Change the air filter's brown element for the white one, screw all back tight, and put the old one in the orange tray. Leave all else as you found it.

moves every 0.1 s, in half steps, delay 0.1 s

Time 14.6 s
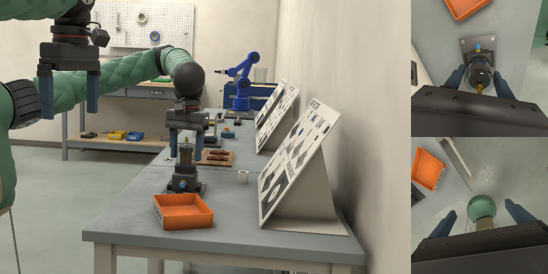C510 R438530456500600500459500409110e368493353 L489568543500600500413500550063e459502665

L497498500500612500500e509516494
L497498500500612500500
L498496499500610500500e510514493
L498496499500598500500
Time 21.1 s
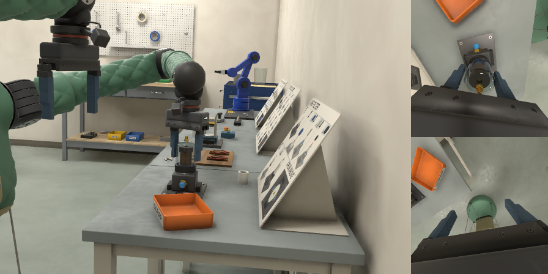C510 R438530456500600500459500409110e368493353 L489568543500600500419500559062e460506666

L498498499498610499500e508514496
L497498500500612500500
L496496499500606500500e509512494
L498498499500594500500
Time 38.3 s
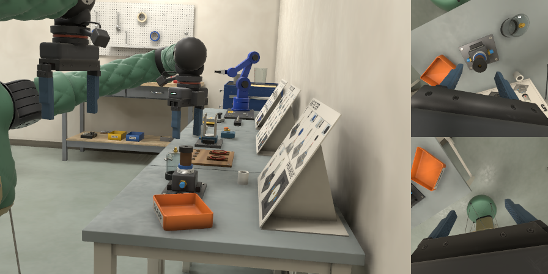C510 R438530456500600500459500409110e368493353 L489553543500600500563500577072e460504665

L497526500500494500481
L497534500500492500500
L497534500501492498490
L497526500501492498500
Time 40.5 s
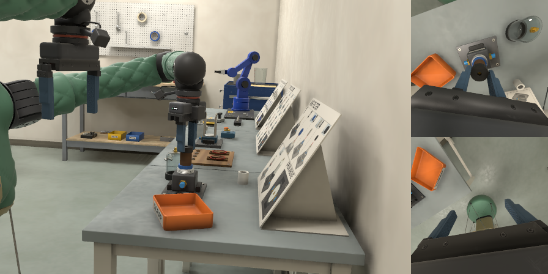C510 R438530456500600500459500409110e368493353 L489562543500600500554500584036e461508666

L498496499500436497500e502490494
L498496499500414500500
L498496499500400500500e502486491
L498496499500390500500
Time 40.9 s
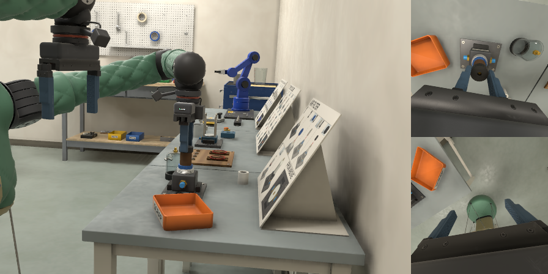C510 R438530456500600500459500409110e368492353 L489562543500600500512500599036e460506666

L498496499501390498500e502484491
L498496499501388498500
L498496499500388500500e501480488
L497496500500390500500
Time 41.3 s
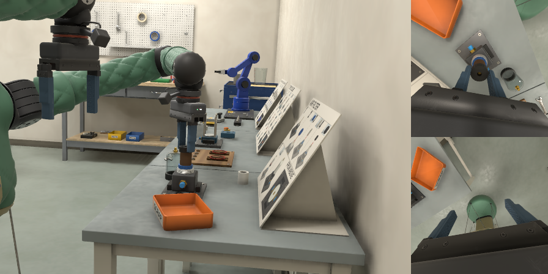C510 R438530456500600500459500409110e368493353 L489562543500600500435500576036e459503666

L497496500500388500500e500482490
L497496500500388500500
L498496499500388500500e501482488
L497496500500388500500
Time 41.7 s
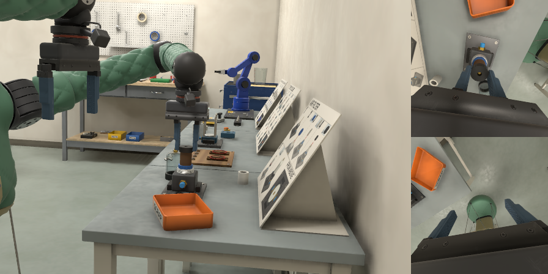C510 R438530456500600500459500409110e368493353 L489562543500600500400500503036e458499665

L497496500500390500500e501480486
L497496500500392500500
L497496500500390500500e500478487
L497496500500392500500
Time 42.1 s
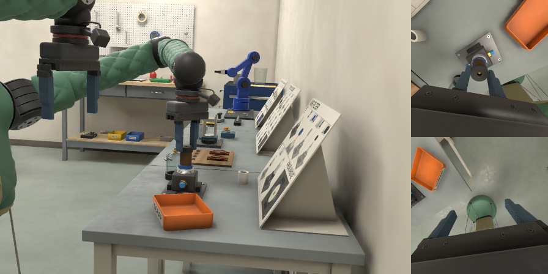C510 R438530456500600500459500409110e368493353 L489562543500600500432500427036e457495665

L497496500500388500500e500478487
L497496500500390500500
L497496500500388500500e498476486
L497496500500390500500
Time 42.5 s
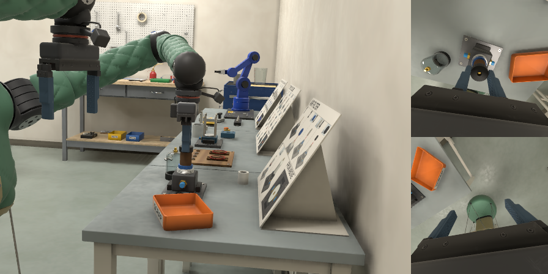C510 R438530456500600500459500409110e368493353 L489562543500600500508500400036e455490664

L497496500500388500500e499474482
L497496500500388500500
L498496499500396500500e498472483
L497496500500416500500
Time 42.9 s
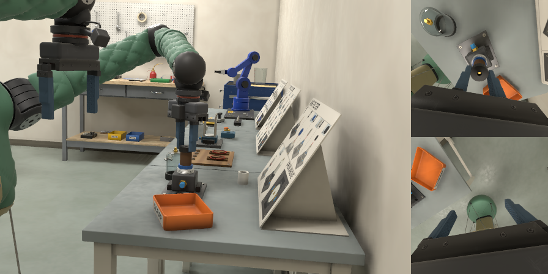C510 R438530456500600500459500409110e368493353 L489562543500600500579500438036e453485662

L497496500500444500500
L497498500500472500500
hold
hold
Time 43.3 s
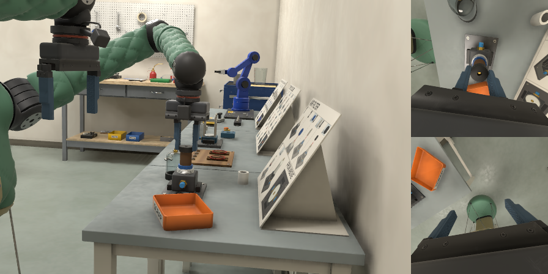C510 R438530456500600500459500409110e368493353 L489562543500600500598500479036e452481661

L498498499500500500510
L498498499500500500509
hold
L497496500
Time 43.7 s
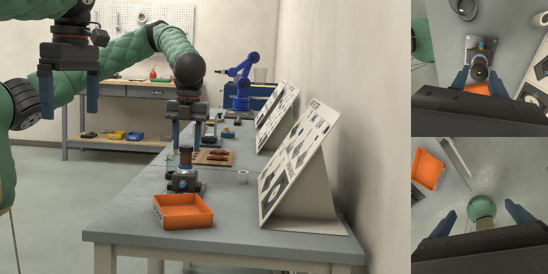C510 R438530456500600500459500409110e368493353 L489562543500600500598500480046e452481661

L497496500500504500500
L497496500500528500500
L497498500500558500500e512514494
L498498499500584500500
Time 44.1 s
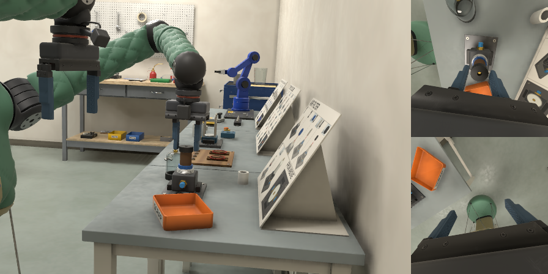C510 R438530456500600500459500409110e368493353 L489562543500600500596500471045e452482662

L498496499500602500500e517526498
L497498500500608500500
L497498500500612500500e516526499
L497498500500612500500
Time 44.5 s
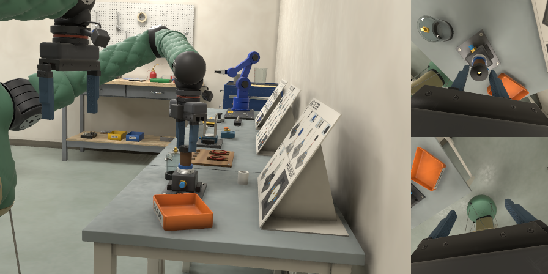C510 R438530456500600500459500409110e368493353 L489562543500600500554500416045e454487663

L498496499500608500500e515522496
L498496499500612500500
L497496500500612500500e514522498
L497498500500610500500
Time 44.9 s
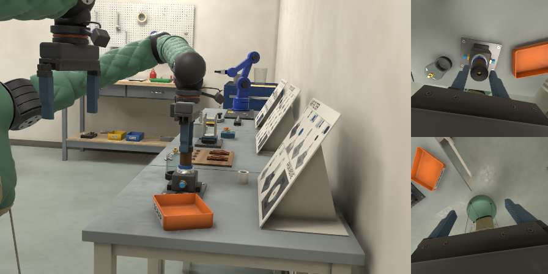C510 R438530456500600500459500409110e368493353 L489562543500600500473500404045e456492664

L498498499500610500500e514520495
L498498499500612500500
L497496500500610500500e512518494
L497498500500610500500
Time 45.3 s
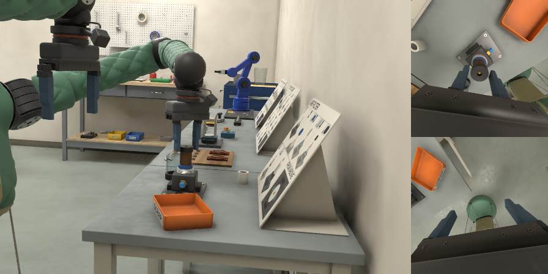C510 R438530456500600500459500409110e368493353 L490562543500600500411500455045e458497665

L497498500500610500500e512518494
L498498499500610500500
L498496499500612500500e512518494
L498496499500610500500
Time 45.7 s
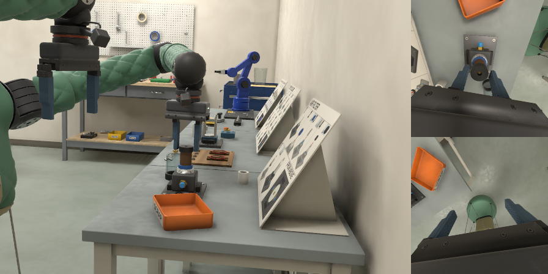C510 R438530456500600500459500409110e368492353 L489562543500600500407500536045e459501665

L497498500500610500500e510516493
L497498500498610499500
L497496500498612499500e509516494
L498498499500612500500
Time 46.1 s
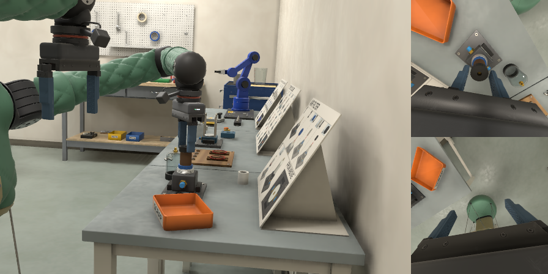C510 R438530456500600500459500409110e368493353 L489562543500600500464500593045e460505666

L497498498500608500500e512514491
L497498498500592500500
L497496500501572498500
L497496500500540500500
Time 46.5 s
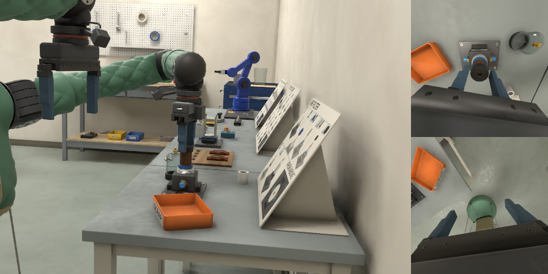C510 R438530456500600500459500409110e368493353 L489562543500600500541500591045e461507666

hold
hold
L498498499500500500460
L498498499500500500460
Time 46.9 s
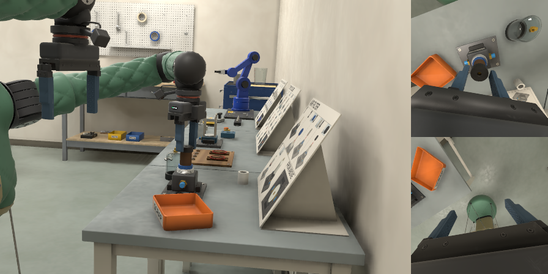C510 R438530456500600500459500409110e368493353 L489562543499600500557500582045e461509666

L498498499500500497460
L497496500500500497460
L497496500500500500490
L497496500500498500490
L497496500500494500490e503494492
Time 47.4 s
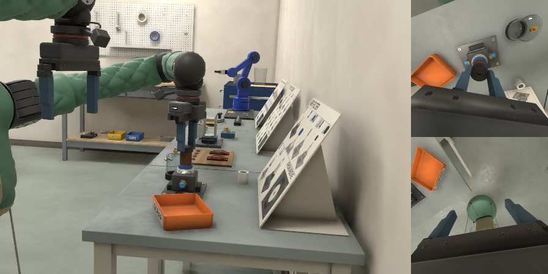C510 R438530456500600500459500409110e368493353 L489562543500600500557500582036e461509666

L497496500500472500500e502490494
L497496500500442500500
L497496500500416500500e504492491
L497496500500400500500
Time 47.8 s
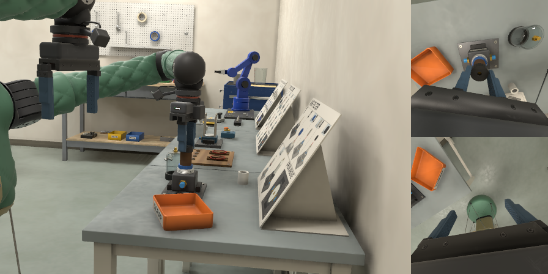C510 R438530456500600500459500409110e368493353 L489562543500600500537500593036e461507666

L497496500500392500500e502486491
L497496500500388500500
L497496500500390500500e502486491
L497496500500390500500e500480490
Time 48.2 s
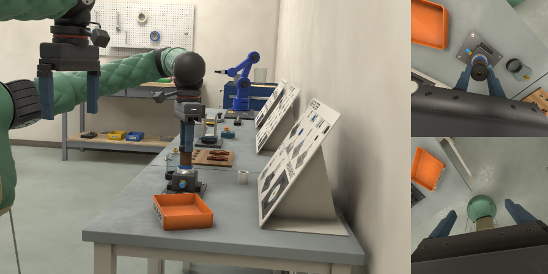C510 R438530456500600500459500409110e368493353 L489562543500600500459500591036e460504666

L497496500500388500500
L497496500500392500500e502486491
L498496499500392500500
L498496499500390500500e500480490
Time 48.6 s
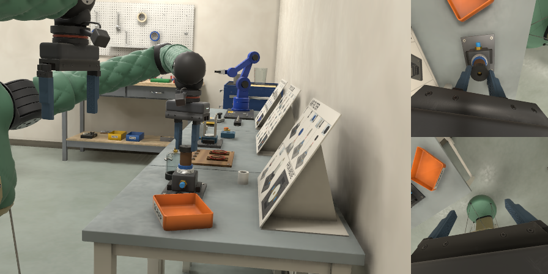C510 R438530456500600500459500409110e368493353 L489562543500600500405500531036e459500665

L498496499500388500500
L497496500500388500500e500482490
L498496499500390500500
L498496499500390500500e501482488
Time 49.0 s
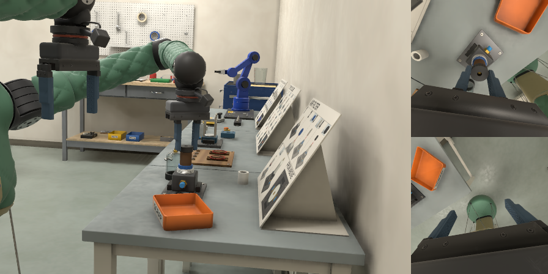C510 R438530456500600500459500409110e368493353 L489562543500600500413500451036e457496665

L498496499500390500500
L498496499500390500500e498478489
L498496499501388498500
L498496499501388498500e498476489
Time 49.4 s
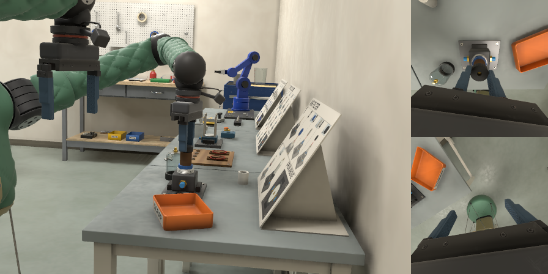C510 R438530456500600500459500409110e368493353 L489562543500600500477500403036e456492664

L498496499500390500500e497474488
L497496500500390500500
L497496500501390498500e498474486
L497496500501394498500
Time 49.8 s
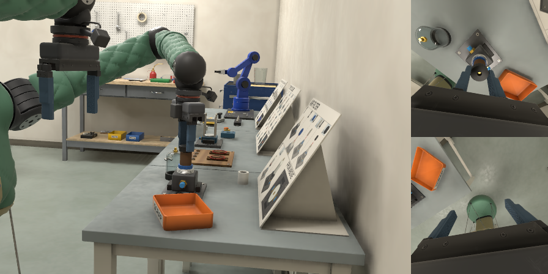C510 R438530456500600500459500409110e368493353 L489562543500600500558500418036e454487663

L498496499500406500500e498474483
L497496500500428500500
L497496500500458500500
hold
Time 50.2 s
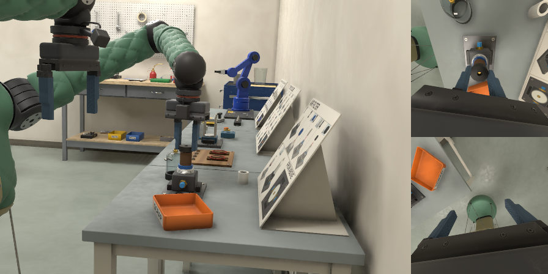C510 R438530456500600500459500409110e368493353 L489562543500600500596500473036e452482662

L497496500500498500500
hold
L497496500500500500510
hold
hold
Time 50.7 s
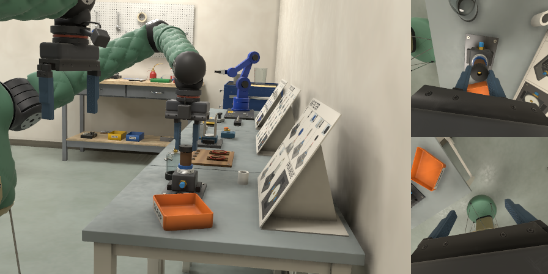C510 R438530456500600500459500409110e368493353 L489562543500600500598500480036e452481662

hold
L498498499501504498500
L498498499501528498500
L498498499500558500500e514516495
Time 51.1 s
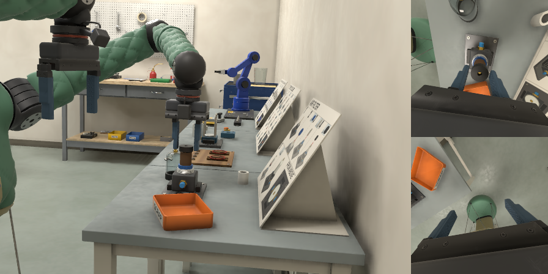C510 R438530456500600500459500409110e368493353 L489562543500600500598500479046e452481661

L497498500499584502500
L497496500500602500500e516526499
L499498502500610500500
L498498499500610500500e517524498
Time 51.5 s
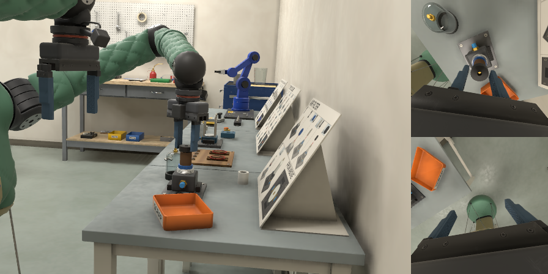C510 R438530456500600500459500409110e368493353 L489562543500600500569500428046e454486663

L498498499500610500500
L497496500500610500500e515522494
L497498500500608500500
L498496499500610500500e514522495
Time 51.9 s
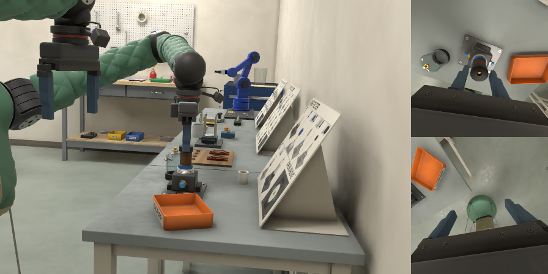C510 R438530456500600500459500409110e368493353 L489562543500600500493500400046e456491664

L497498500500610500500
L497496500500608500500e514520495
L497496500500610500500
L498498499501612498500e513516492
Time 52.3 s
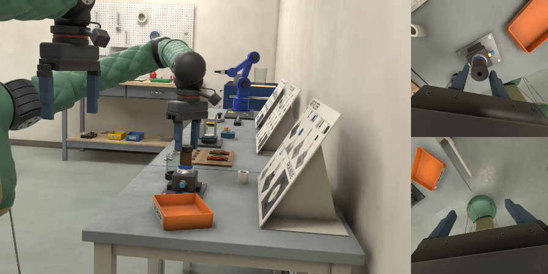C510 R438530456500600500459500409110e368493353 L489562543500600500422500437046e457496665

L498498499500612500500
L497496498500608500500e512518494
L497498500500610500500
L497498500500610500500e511518496
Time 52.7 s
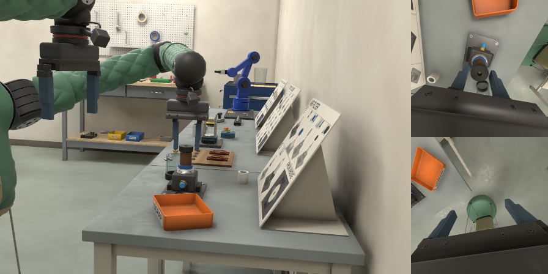C510 R438530456500600500459500409110e368493353 L489562543500600500401500516046e458500665

L498498499500612500500
L498496499500612500500e512518494
L497498500500612500500
L497496500500610500500e510514493
